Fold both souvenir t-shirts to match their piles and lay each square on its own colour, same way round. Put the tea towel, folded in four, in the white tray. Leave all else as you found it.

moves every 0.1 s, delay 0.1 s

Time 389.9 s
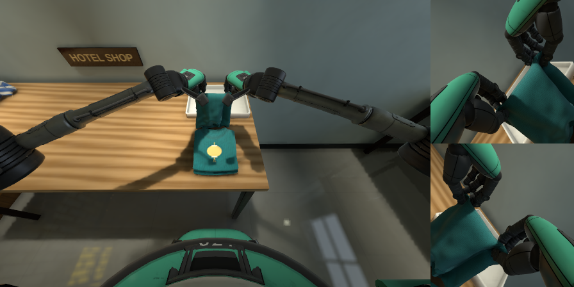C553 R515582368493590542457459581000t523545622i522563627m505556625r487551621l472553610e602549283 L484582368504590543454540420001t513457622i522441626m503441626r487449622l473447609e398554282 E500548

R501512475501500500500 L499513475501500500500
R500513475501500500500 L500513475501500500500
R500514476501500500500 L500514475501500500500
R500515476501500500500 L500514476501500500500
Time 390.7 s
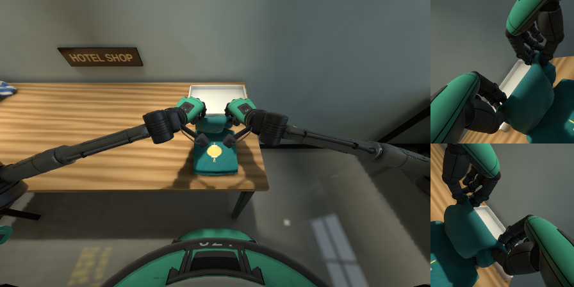C553 R515593347493589546457456579000t523545622i522563627m505556625r487551621l472553610e609556273 L484593347505589546454543422001t513457622i522441626m503441626r487449622l473447609e391562271 E500548

R500515477501500500500 L500516477
R500515477502500500500 L499516477501500500500
R501516476 L500516476501500500500
R501516476501500500500 L500516476501500500500
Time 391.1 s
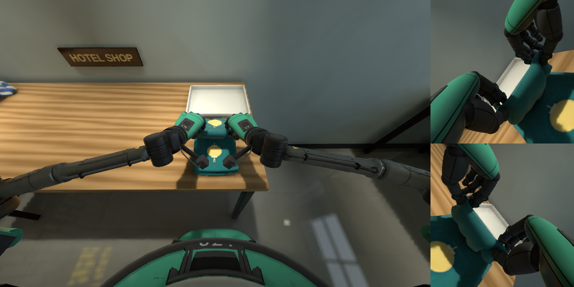C553 R515600337493587548457454578000t523545622i522563627m505556625r487551621l472553610e610560268 L484600337504587548454545423001t513457622i522441626m503441626r487449622l473447609e390564266 E500548

R501516477 L500516477501500500500
R500516477501500500500 L500516477501500500500
R500515477 L500516477501500500500
R501514476501501500500e502505492 L500514476501500500500e497505490
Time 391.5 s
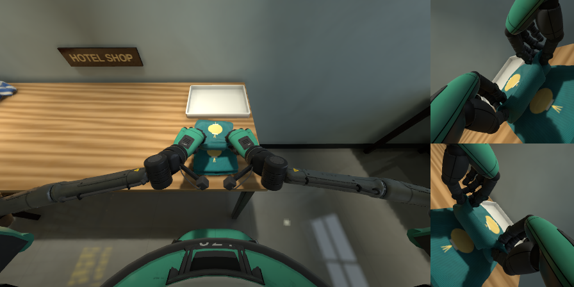C553 R515607327493587549457453577000t523545622i522563627m505556625r487551621l472553610e611563262 L484607327505587550454546424001t513457622i522441626m503441626r487449622l473447609e388568260 E500548

R501512476 L500512476e497503491
R500508480 L500509480
R500505485 L500506485
R500503492 L499503492
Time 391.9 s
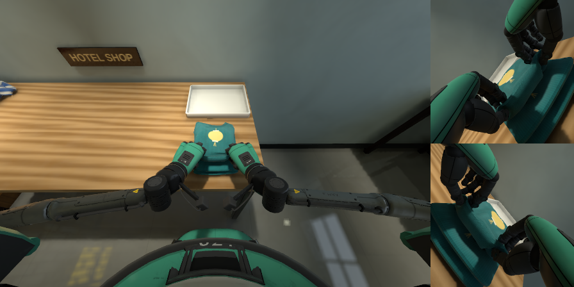C553 R515611318493586550458452577000t523545622i522563627m505556625r487551621l472553610e612565260 L485611318505586550454547424001t513457622i522441626m503441626r487449622l473447609e388569256 E500548

R500501497 L499501497
hold
R501500500
hold
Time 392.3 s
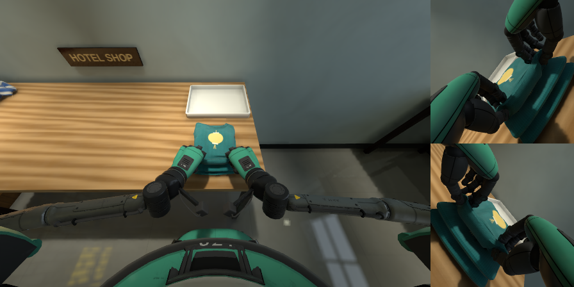C553 R515612317493587550458452577000t523545622i522563627m505556625r487551621l472553610e612565259 L484612316505586550454547424001t513457622i522441626m503441626r487449622l473447609e387569256 E500548

L500500499
R500500498 L500500497499500500500
R500501495498500499500 L500501495498500500500
R500502491496499499500 L500501492497500500500
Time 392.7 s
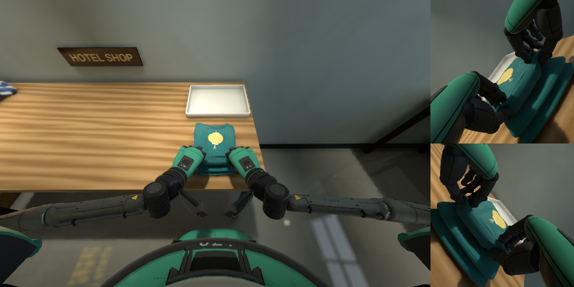C553 R515612316494587549458453578000t523545622i522563627m505556625r487551621l472553610e612565259 L484612315505587549455546424001t513457622i522441626m503441626r487449622l473447609e387569256 E500548

R499502489496499500500 L500502489496500500500
R499501490496500500500 L500502490496500501500
R500501492497500500500 L500501492497500500500
L500500495498500500500
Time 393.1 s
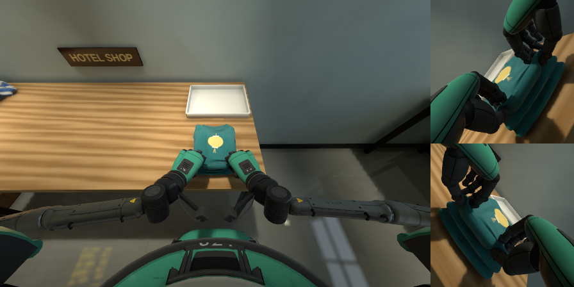C553 R515613312493589544457457580000t523544622i522563627m505556625r487551621l472553610e612565258 L485613311504589545454542421001t514457622i522441626m503441626r487449622l473447609e387569255 E500548

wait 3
Rt495518492i498480493m500494497l500501500 Lt504481491i499516494m501510495r500499500l500499500
R500500499t494507497i498486496m499498499r500504500l500504500 Lt503491497i499510497m501506497r500496500l499496500
Rt492493501i499496498m499504500r500508500l500507500 L499500500t502506501i499501499m501500499r501493500l500495500
R501499499t492491502i500496499m500503500 Lt501508502i499500499r500492500l500492500
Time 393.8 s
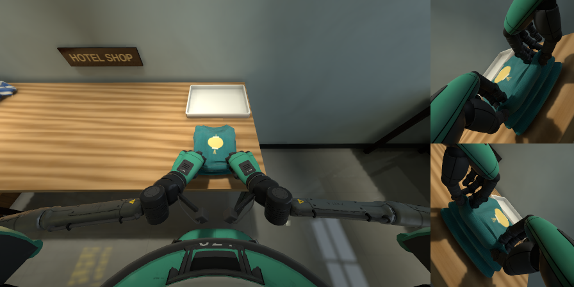C553 R515613311493590544457458580001t522543623i521563627m504556625r487553621l472555610e613565258 L485613311504590544454541421002t514458623i522440626m503441626r487447622l472445609e387569255 E500548

Rt493486501i500502498m500509500r500509500l500509500 L499499500t501514501i499494499m500493499r500489500l500489500
R501499500500501500500t495491501i500500499m500503500r500504500l500505500 Lt500508501i500498499m500497499r500496500l500495500
R500499499t498489500i500506499m500507500r500507500l501507500 L499499500t500510501i500493500m500493500r500493500l500493500
R500499499t500498500i500503500m500502500r500503500 L499499499500501500500t500503500i500497500m500497500r500497500l500496500
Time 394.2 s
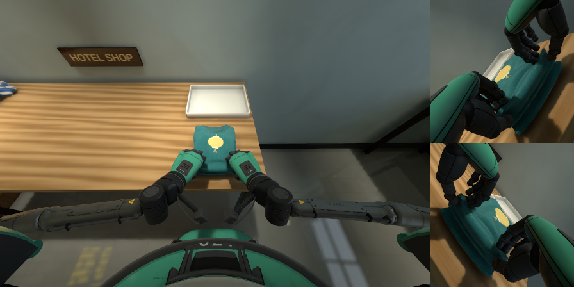C553 R515613311494590544458458580018t514529624i521563625m504563625r487562621l472564610e613565258 L484613311504590544454541421019t515471624i521437625m504437625r487437622l472436609e387569255 E500548

Rt501495500i500507500m500507500r500508500l500508500 Lt500506500i500493501m500492501r500492500l500491500
R500499500t501496500i500506500m500507500r500507500l500508500 L500499500t500505499i500494500r500493500l500493500
L500499500t500504500m500495500
R500499500 Li500498500
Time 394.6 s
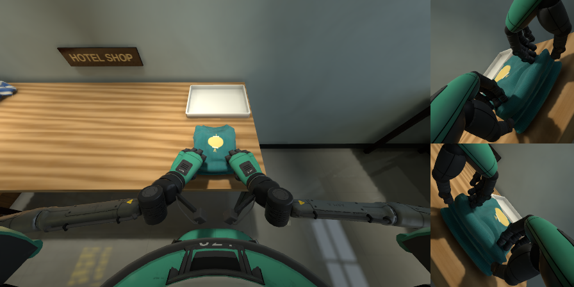C553 R515612311494590544458458580032t514523624i521570625m504571625r487571621l472573610e613565258 L484612311505590544454541421033t515477624i521429625m504429626r487429622l472427609e386568255 E500548

hold
hold
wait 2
B498500500
B496500500
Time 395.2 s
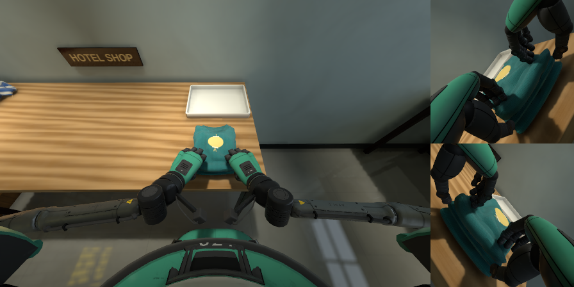C553 R515612311494590544458458580035t514522624i521571625m504572625r487572621l473575610e613565258 L484612311505590544454541421035t515478624i521428626m504428625r487428622l472426609e386568254 E500548

B495500501
B494500501
B493500500
B492500500
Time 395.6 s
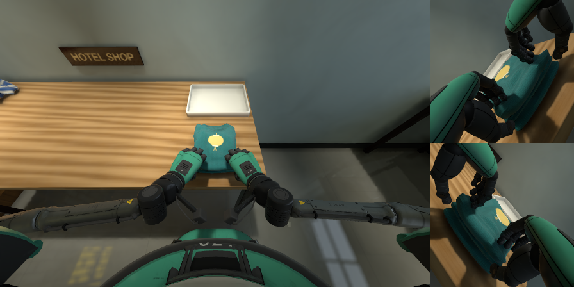C553 R515612311494590544458458580035t514522624i521571625m504572625r487572621l473575610e613565258 L484612311505590544454541421035t515478624i521428626m504428625r487428622l472426609e386568255 E500548

B491500501
B490500501
B489500501
B489500501
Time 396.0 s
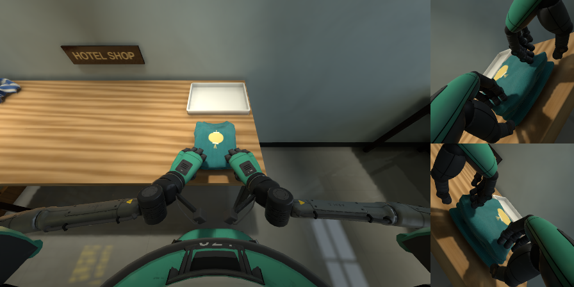C553 R515612311494590544458458580035t514522624i521571625m504572625r487572621l473575610e613565258 L484612311505590544454541421035t515478624i521428626m504428625r487428622l472426609e386568255 E500548

B489500501
B490500501
B490500501
B491500501
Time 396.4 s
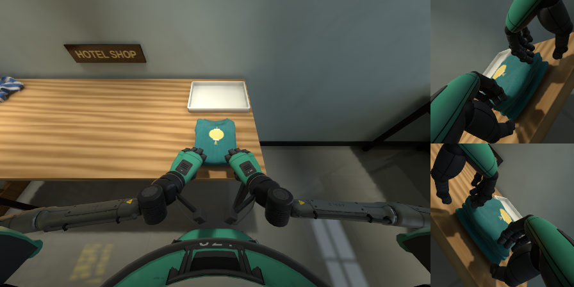C553 R515612311494590544458458580035t514522624i521571625m504572625r487572621l473575610e613565258 L484612311505590544454541421035t515478624i521428626m504428625r487428622l472426609e386568255 E500548

B491499501
B492499500
B493500500
B495500500
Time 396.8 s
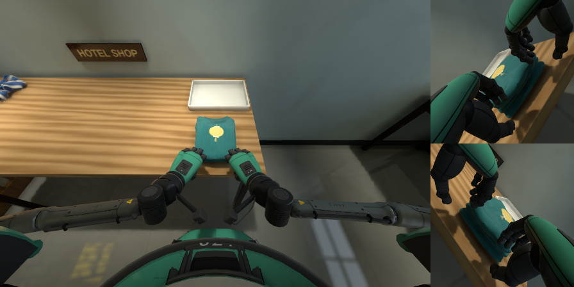C553 R515612311494590544458458580035t514522624i521571625m504572625r487572621l473575610e612565258 L484612311505590544454541421035t515478624i521428626m504428625r487428622l472426609e386568255 E500548

B496500501
B497500501
hold
hold
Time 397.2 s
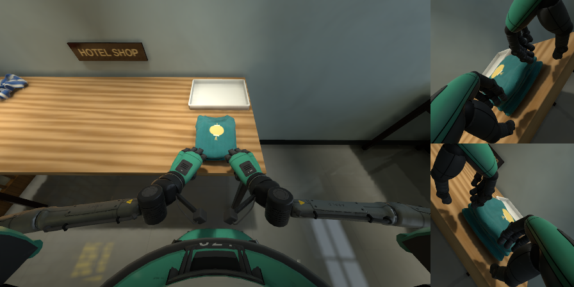C553 R515612311494590544458458580035t514522624i521571625m504572625r487572621l473575610e613565258 L484612311505590544454541421035t515478624i521428626m504428625r487428622l472426609e386568255 E500548

hold
hold
Lt509495500i500492500m500498501
Lt536478494i501474499m500480504r500490501l499497500
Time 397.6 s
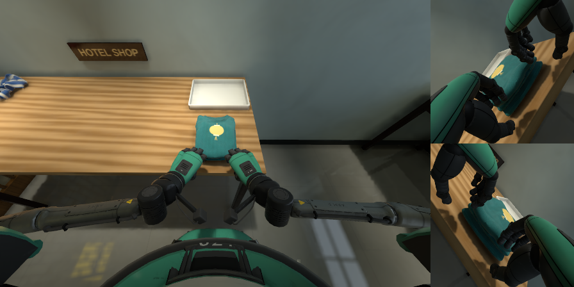C553 R515612311494590544458458580035t514522624i521571625m504572625r487572621l473575610e613565258 L484612311505590544454541421035t517477625i521427626m504427625r487428622l472426609e386568254 E500548

Lt550458480i504450488m500456501r498470500l496488499
Lt541443464i505444476m500431482r497450492l491468490
Lt506438455i504457474m501445477r496442477l490460481
Lt488457468i502480484m501471482r497460477l493470482
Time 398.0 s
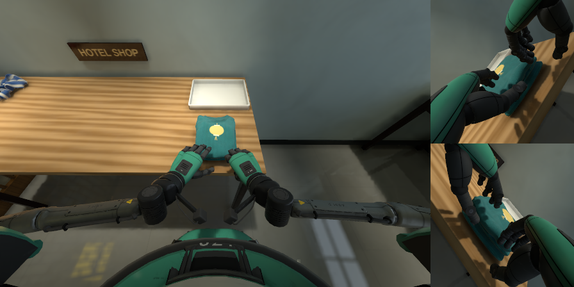C553 R515612311494590544458458580035t514522624i521571625m504572625r487572621l473575610e613565258 L484612311505590544454541421041t571419591i526365605m504360614r484376615l464395601e386568255 E500548

Lt488477481i501491492m500490491r498480484
Lt495494495m500493493r499493493l499494494
Lt497498500i500498498l499495494
R503498502 L503499506500498499500
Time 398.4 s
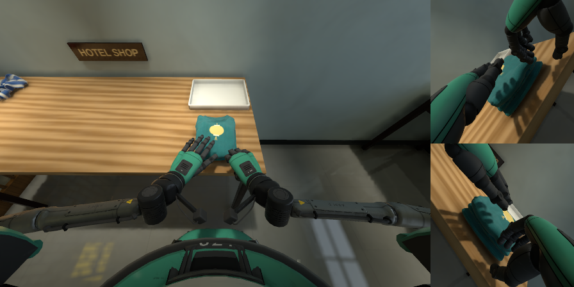C553 R515612311494590544458458580035t514522624i521571625m504572625r487572621l473575610e613565258 L484612311505590544454541421030t557397574i527356597m504348603r482355598l461379588e386568255 E500548

R508496505499501501500 L506498513499496498500t498499500
R514494509498503502500 L510497522499493497500i500501500
R518492511498504503500 L514496530499490495500
R521490513498504503500 L515497534499489495500t501501500i500501500
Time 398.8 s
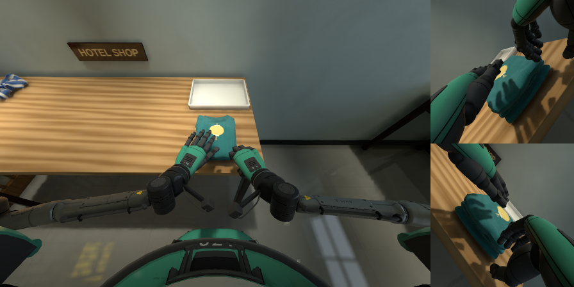C553 R521610314493590542462458582035t514522624i521571625m504572625r487572621l473575610e616560256 L488611319505590543464542417027t556396574i526360602m504347602r482355597l460377585e393573260 E500548

R522489515498504502500 L514498535499489495500i501496495e526513521
R522487516497505503500 L513500536499489495500t500500501
R522487515497505503500 L512501536499489495500
R523487515497505503500 L511504535500489496500
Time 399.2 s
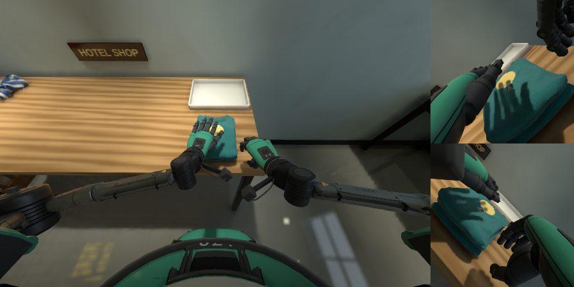C553 R530605320492592539469460586035t515522624i521571625m504572625r487572621l473575610e621552252 L494612335504591542481542411028t556397575i527359601m504347602r482355597l460377585e404579268 E500548

R524486516497505503500 L510507534500490496500i500501500
R523485517497506503500 L508511533500493497500i500497496
R520485516498506502500 L505515532500495498500e517502511
R514488513500505500500 L502517525
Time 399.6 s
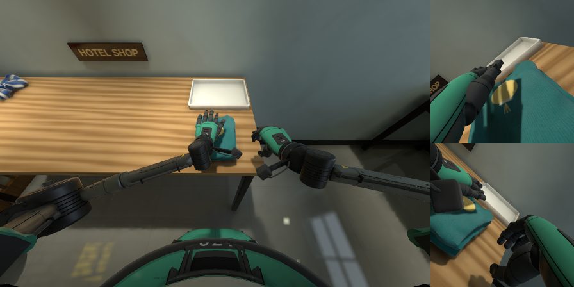C553 R539599327491593536478463590035t515522624i521571625m504572625r487572621l473575610e624545249 L497616349503591541493542409028t556396575i526360601m504347602r482355597l460377585e414582273 E500548

R509492508500504500500 L500517515
R504495504500502500500 L499511506
Li500501500
Li500497496
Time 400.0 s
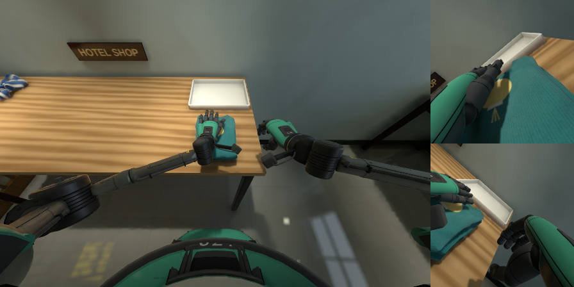C553 R542597329492593537481463591035t515522624i521571625m504572625r487572621l473575610e624544249 L497621353503591542493542409028t556396575i526360601m504347602r482355597l460377585e416582274 E500548

L500500500
R500500500
L500502500
L500504500
L500505500i500501500
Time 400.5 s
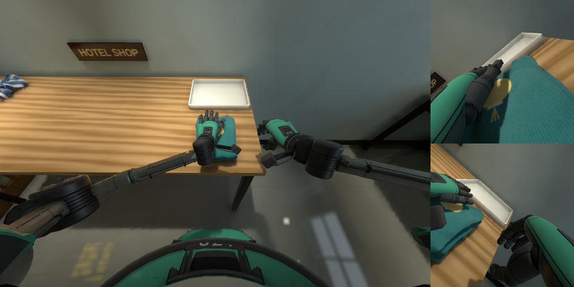C553 R542597329492593537481463591035t515522624i521571625m504572625r487572621l473575610e624544249 L497622353503591542493542410028t556396575i526359600m504347602r482355597l460377585e416583273 E500548

L500506500i501497496
L500506500
L500506500
L500505500i500497496
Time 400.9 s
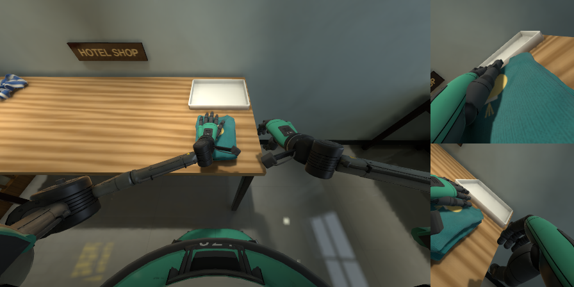C553 R542597329492593537481463591035t515522624i521571625m504572625r487572621l473575610e624544249 L497624353503591542493542409028t556396575i527359601m504347602r482355597l460377585e417583273 E500548

L500505500i500501500
L500505500i500497496
L500506500
L500506500
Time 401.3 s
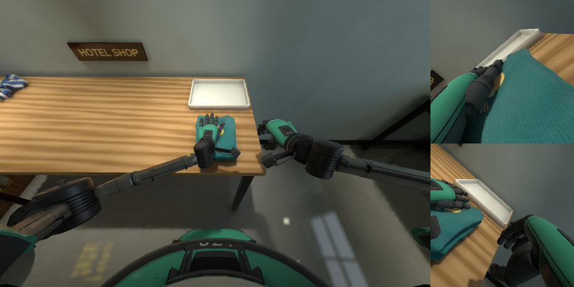C553 R542597329492593537481463591035t515522624i521571625m504572625r487572621l473575610e624544249 L497626353503591542493542410028t556396575i526360602m504347602r482355597l460377585e417584272 E500548

L500506500
L499506500t500500499i500501500
L499506500
L500506500i500497496
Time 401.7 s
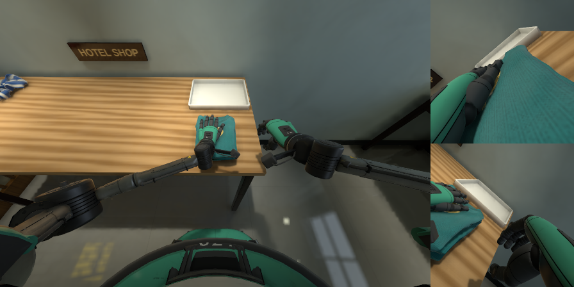C553 R542597329492593537481463591035t515522624i521571625m504572625r487572621l473575610e624544249 L497629353503591542493542410027t555396574i526361602m504347602r482355597l460377585e418584272 E500548

L500507499i501495493
L500508499500500500500i501494492
L500508500t501500501i501495493
L499509500i500499497l500500501
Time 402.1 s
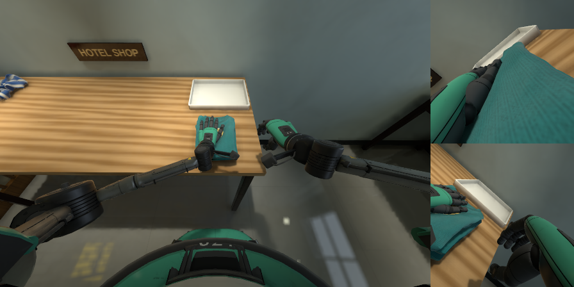C553 R542597330492593537481463591035t515522624i521571625m504572625r487572621l473575610e624544249 L497630354504590543494543410028t555395573i526358599m504347602r482355597l460377584e418585271 E500548

L499508500t501501502i500499496
Lt501502503r500501500
Li501498494
Lt501503504i500499499l500501501
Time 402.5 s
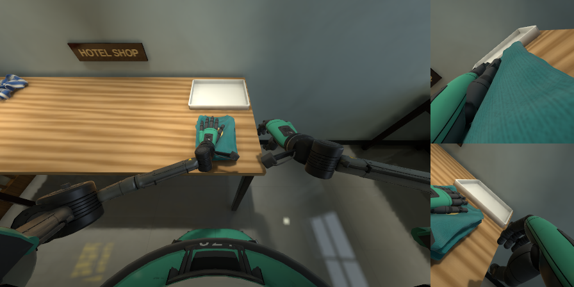C553 R542597330492593537481463591035t515522624i521571625m504572625r487572621l473575610e624544249 L497631354504590543494544410028t555395573i526357596m504347602r482355597l460376585e418585272 E500548

Li500499501
Li500499501
L499502500i500501502e499497504
L499493500498500502500t502503504l500501500
